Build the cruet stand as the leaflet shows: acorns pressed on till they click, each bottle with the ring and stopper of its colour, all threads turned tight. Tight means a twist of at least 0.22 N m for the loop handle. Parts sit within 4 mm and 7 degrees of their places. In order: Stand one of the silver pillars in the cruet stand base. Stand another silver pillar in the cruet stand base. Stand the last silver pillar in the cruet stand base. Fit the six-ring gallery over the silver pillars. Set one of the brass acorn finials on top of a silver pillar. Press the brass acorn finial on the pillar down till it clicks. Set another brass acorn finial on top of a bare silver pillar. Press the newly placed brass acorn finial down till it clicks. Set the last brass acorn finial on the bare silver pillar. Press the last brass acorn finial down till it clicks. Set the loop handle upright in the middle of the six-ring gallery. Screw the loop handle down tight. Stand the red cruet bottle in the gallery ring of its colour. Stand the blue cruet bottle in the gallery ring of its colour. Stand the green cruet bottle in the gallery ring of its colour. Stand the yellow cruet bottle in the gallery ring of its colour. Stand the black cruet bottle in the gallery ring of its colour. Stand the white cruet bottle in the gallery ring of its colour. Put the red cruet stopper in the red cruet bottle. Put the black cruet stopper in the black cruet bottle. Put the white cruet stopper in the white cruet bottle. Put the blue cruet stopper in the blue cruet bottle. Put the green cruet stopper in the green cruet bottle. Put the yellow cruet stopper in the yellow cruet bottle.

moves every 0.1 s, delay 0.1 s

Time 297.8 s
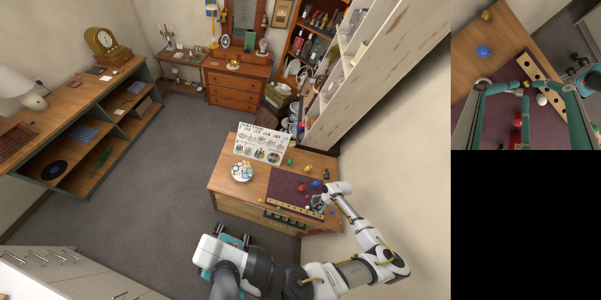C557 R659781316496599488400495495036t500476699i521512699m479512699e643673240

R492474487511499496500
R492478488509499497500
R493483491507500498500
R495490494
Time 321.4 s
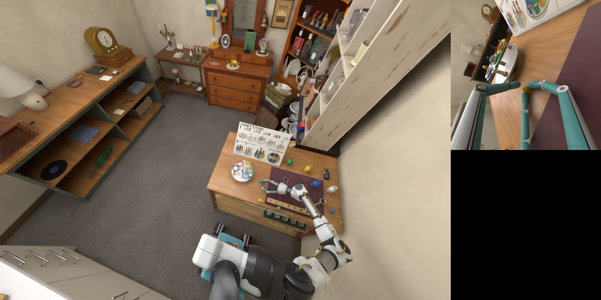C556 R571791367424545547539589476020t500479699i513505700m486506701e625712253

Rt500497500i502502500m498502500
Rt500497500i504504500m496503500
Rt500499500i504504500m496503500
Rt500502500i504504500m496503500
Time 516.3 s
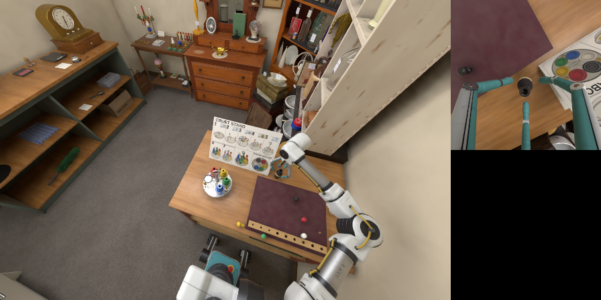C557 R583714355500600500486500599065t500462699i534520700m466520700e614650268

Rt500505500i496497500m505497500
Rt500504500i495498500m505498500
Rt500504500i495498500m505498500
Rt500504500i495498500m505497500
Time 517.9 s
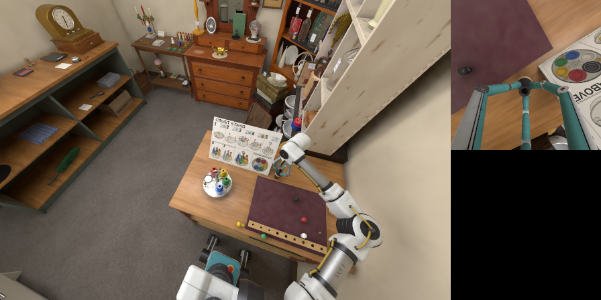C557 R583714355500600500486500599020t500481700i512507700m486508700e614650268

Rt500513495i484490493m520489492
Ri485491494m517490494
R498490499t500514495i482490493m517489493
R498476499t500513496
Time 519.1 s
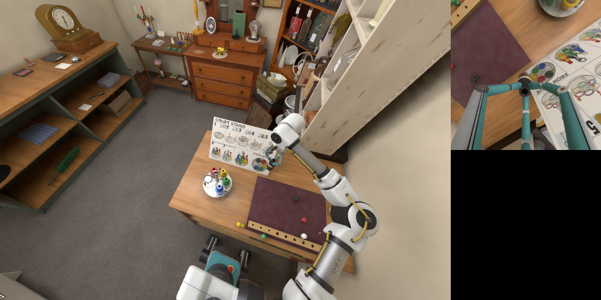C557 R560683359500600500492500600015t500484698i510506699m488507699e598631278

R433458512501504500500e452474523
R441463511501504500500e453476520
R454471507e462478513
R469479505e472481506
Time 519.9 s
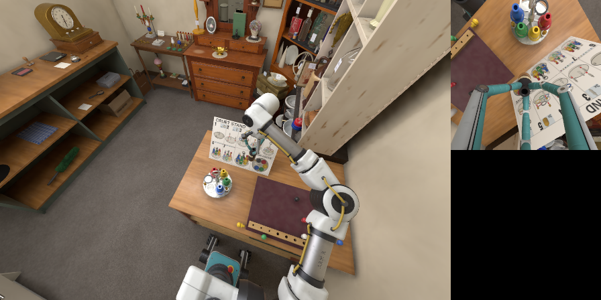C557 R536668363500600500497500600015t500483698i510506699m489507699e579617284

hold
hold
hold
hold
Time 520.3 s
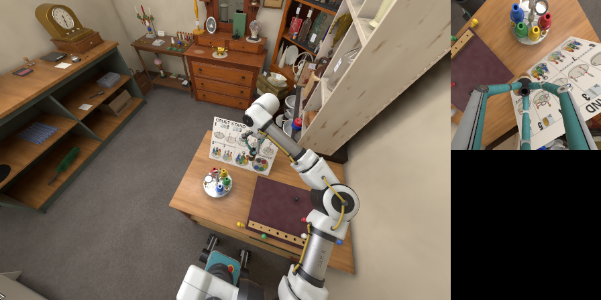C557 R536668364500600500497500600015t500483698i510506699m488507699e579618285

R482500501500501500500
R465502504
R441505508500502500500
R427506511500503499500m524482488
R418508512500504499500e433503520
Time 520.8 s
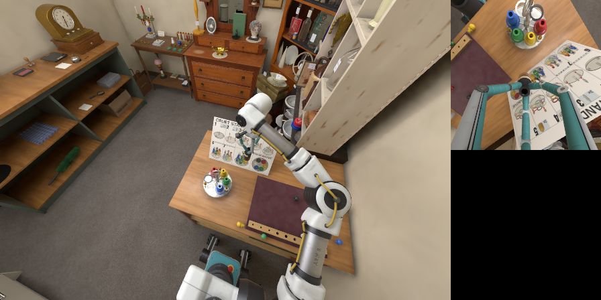C557 R524669366500600500499500600015t500483698i510506699m488507699e568618290

R415508511500505500500e427504518
R416508508501505500500e427505513
R419508503501504500500e429508509
R428507494501504500500e444506504
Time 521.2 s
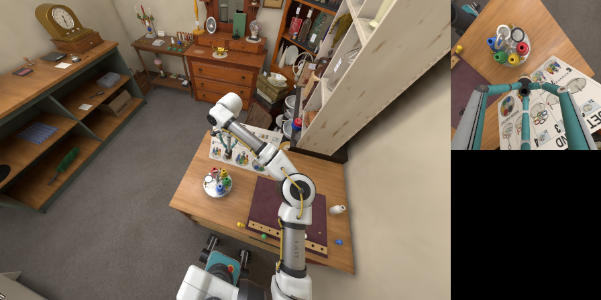C557 R494672369501600500505500600015t500483698i510505699m488506699e544619294

R438506482e463503502
R455506465500503501500e497496498
R471507452500503501500
R484513441500504501500
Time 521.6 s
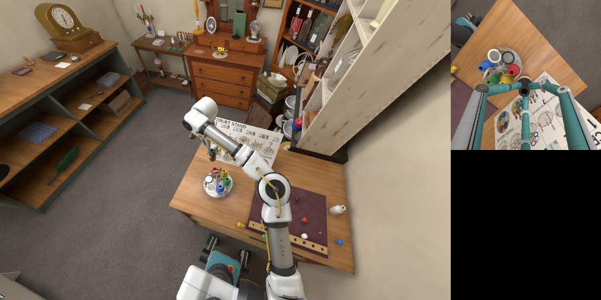C557 R477675360501600500508500600015t500483698i510505699m488506699e539618293

R491522438
R494533450500503500500e534504499
R497539467499502500500e520509503
R498535484e510511504
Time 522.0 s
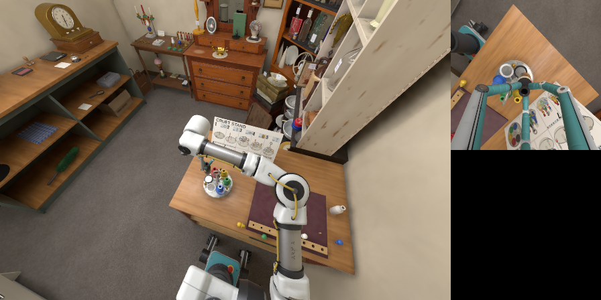C557 R474684343500600501512499599015t500483698i510505699m488506699e551617293

R498526493i478485490
R498514497
hold
R499501499
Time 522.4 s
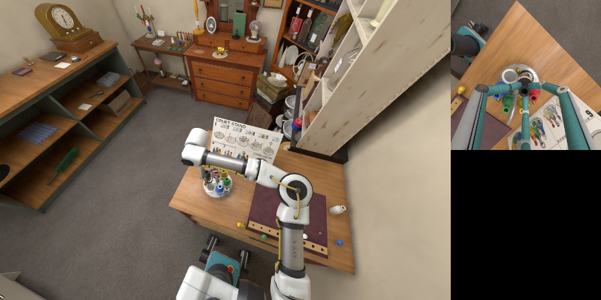C557 R473691341500600500512500599015t500483698i510505699m488506699e552620293

hold
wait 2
R499502501502500500500
R500506503503500499500
R500511503
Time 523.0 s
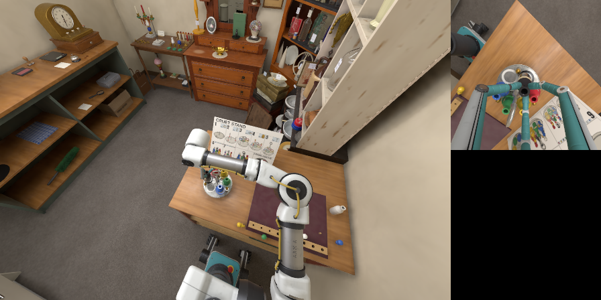C557 R474693342500600501512499599015t500483698i510505699m488506699e552620294

R500514501
R499520499
R499525499i479484489m525482487
R499527500
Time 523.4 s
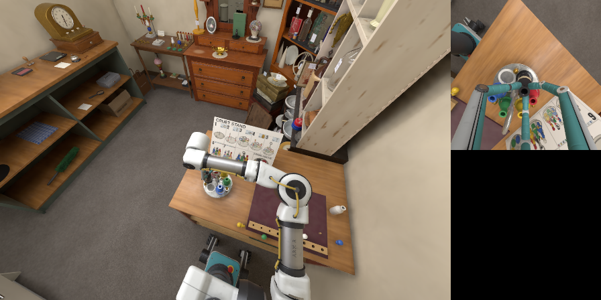C557 R474698343501600502512497599015t500483698i510505699m488506699e553623295

R499524500
R499515499
hold
hold
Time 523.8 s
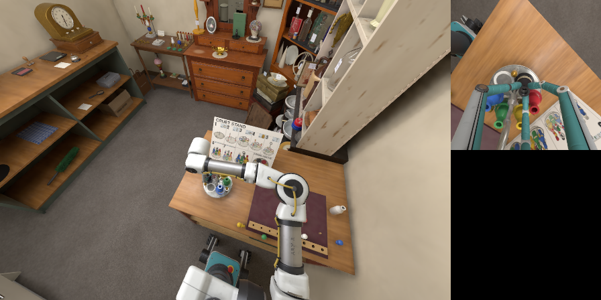C557 R474705343501600502512498599015t500483698i510505699m488506699e553626296

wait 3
R500500499
hold
hold
R500500499
hold
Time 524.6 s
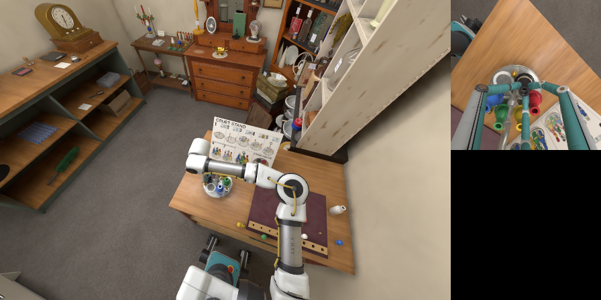C557 R474705343501600502512497599015t500483698i510504699m488506699e553626296

hold
Rt500510497i489493495m512490494
Rt500499500i500500501m500500501
Ri501500500m499500500
Rt500499500i501501500m499501500
Rt500499500i502501499m498501499
Rt500498500i502501500m498501500
Rt500493500i509505500m493504500
Rt500493501i507505501
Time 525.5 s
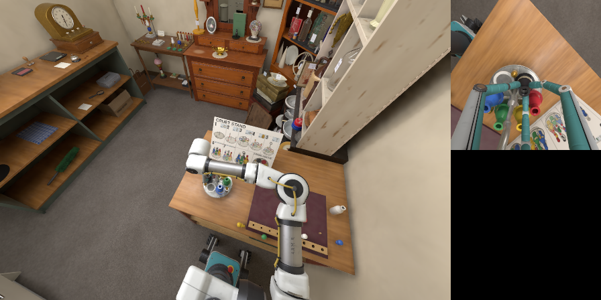C557 R474706343501600502512498599026t500477699i515508699m484508699e553626296

Rt500497500
Rt500501500
R499492499t500503500m500501500e500495498
R499480499e499489496
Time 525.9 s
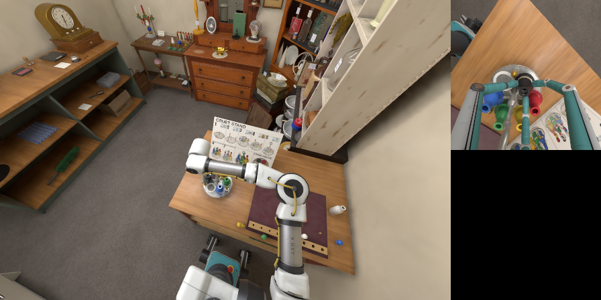C557 R474705343501600502512498599035t500475699i520511700m480511699e553626296

R499461500
R500443500
R501432499
R503427498e493471488
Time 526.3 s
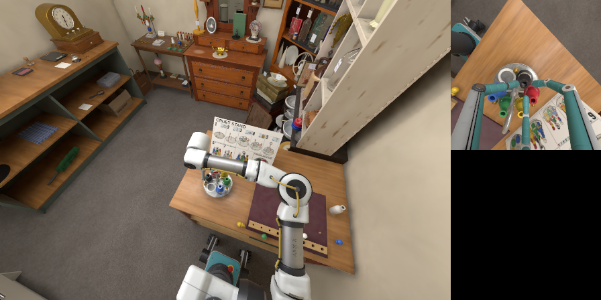C557 R474690343501600503512497599034t500476699i520511700m480512699e552619294

R508436496499500500500e498475488
R515452495e506479488
R528472493
R546486490499500500500
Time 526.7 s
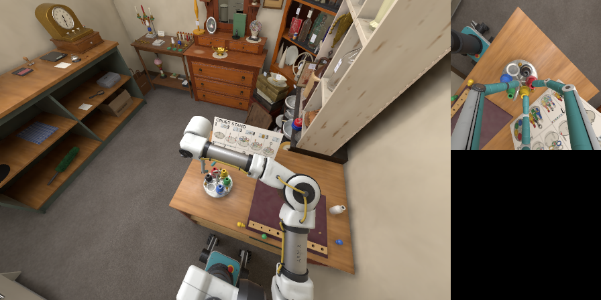C557 R481672342501600502512498599034t500476699i520511700m480512699e554611289

R555495487
R554500486499500501500
R542512489
R527530492e532516497
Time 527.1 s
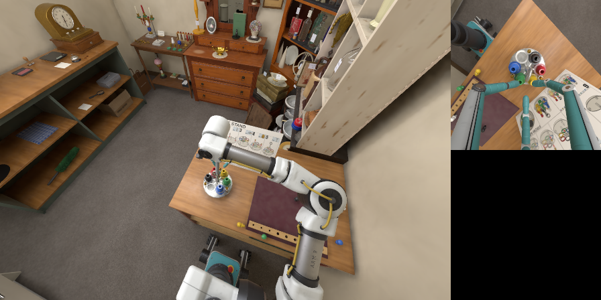C557 R497673338499600501512499599034t500476699i520511700m480512699e571612285

R515545496e521519502
R506551498
R502545499499500500500
R500534498
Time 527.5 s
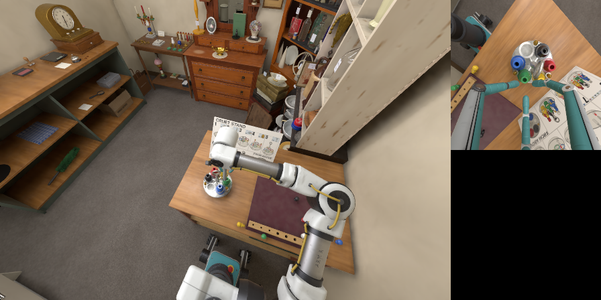C557 R500687337500600501512499599034t500476699i520511700m480512699e577618286

R499521499
hold
hold
hold
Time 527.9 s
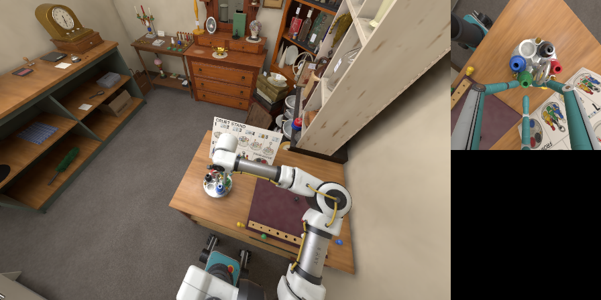C557 R500693337499600500512500599034t500476699i520511700m480512699e578621287

hold
R498498499
R498494499e500501500
R498488499e499500500
R499482499e498498499
R499478498501500499500e498494498
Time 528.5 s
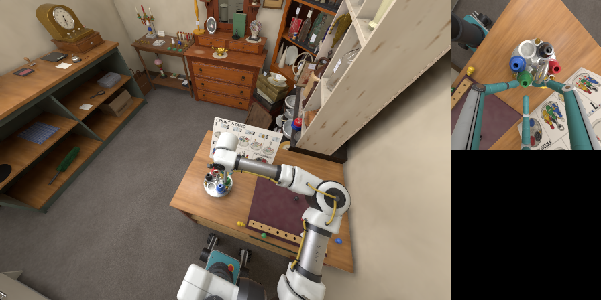C557 R501692340499600500512500599034t500476699i520511700m480512699e579623290

R499473499e496489496
R498469499e496485496
R498465499e496481495
R498464499e495480496
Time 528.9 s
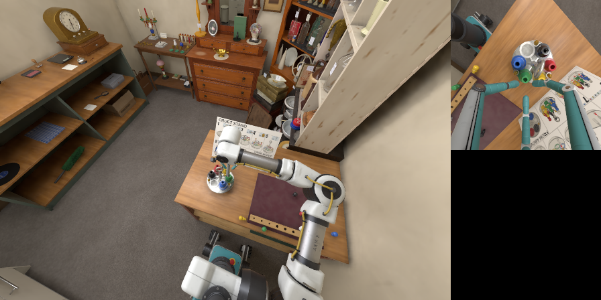C557 R505692349500600501512499599034t500476699i520511700m480512699e581627298

R499466499e495480496
R499470500e496481496
R499472500e497480496
R499472500e497479496
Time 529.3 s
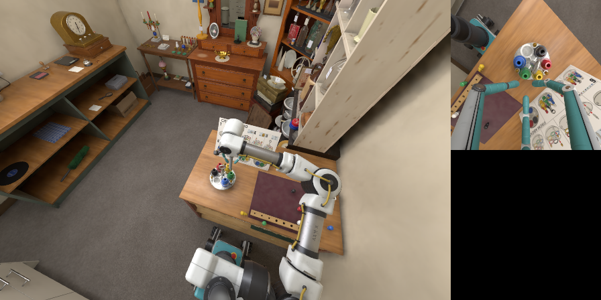C557 R508691357500600501512499599034t500476699i520511700m480512699e583630304

R499470499e496478497
R499470499e497479497
R499471500e496479498
R499473500e497480498
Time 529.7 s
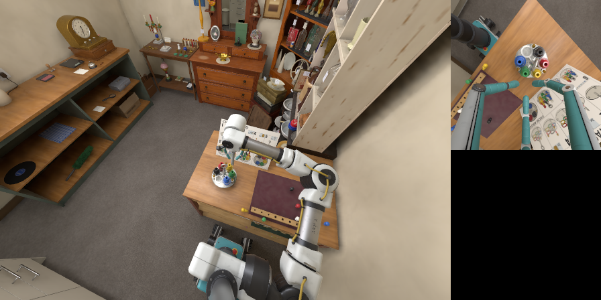C557 R511691363500600501512499599034t500476699i520511700m480512699e584632309

R498474500e498481498
R498473500e497480499
R498473500e497479499
R499474500499500500500e498480499
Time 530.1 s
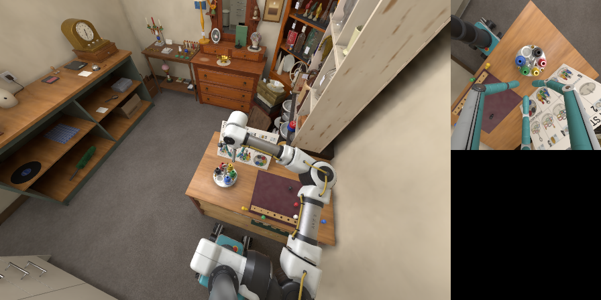C557 R512691368500600501512499599034t500476699i520511700m480512699e585635313

R499474499e499481499
R499475499e499481500
R498473499e499480500
R498470500e498479500
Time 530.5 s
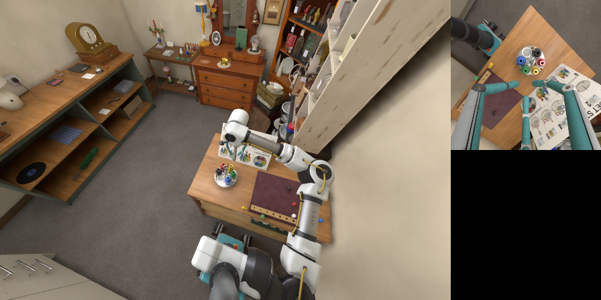C557 R513692370500600500512500599034t500476699i520511700m480512699e585638315

R498473500e499481500
R499474500e499482501
R499474499e499482501
R498473499e499483501
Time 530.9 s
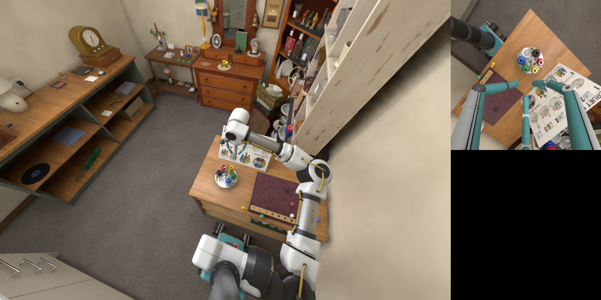C557 R514692372500600500512500599034t500476699i520511700m480512699e585639317

R498475499e499485501
R498478499e499487502
R499481500e500488502
R499485500e500493502
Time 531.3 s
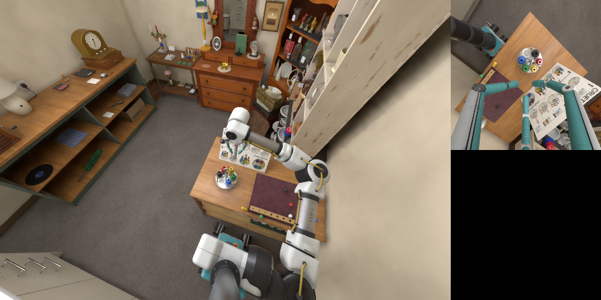C557 R514692372500600500512500599034t500476699i520511700m480512699e585642318

Re501499501
R498496499
hold
R498498499
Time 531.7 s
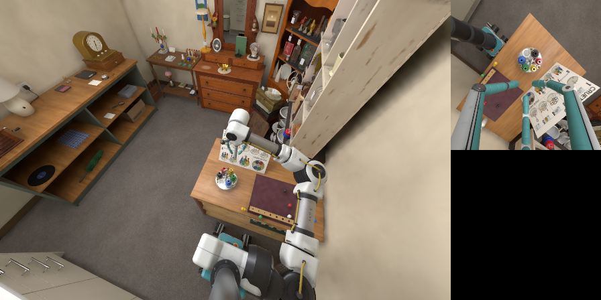C557 R514694372500600500512500599034t500476699i520511700m480512699e585644318

hold
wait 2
B499501500
B493510500
B484523500
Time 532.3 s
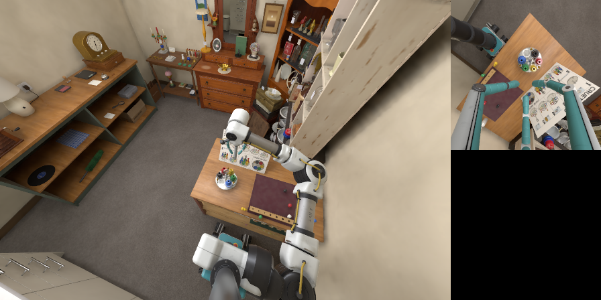C557 R513694372499600500512500599034t500476699i520511700m480512699e583644318

B476535500
Ri501501500 B473540500
B475537500
B482526500
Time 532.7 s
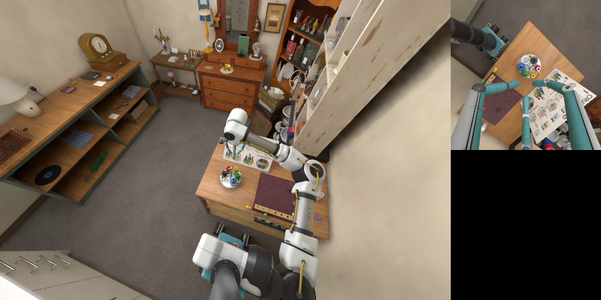C556 R511694373500600500512500599035t500476699i521512700m480512699e581644320

hold
hold
hold
hold
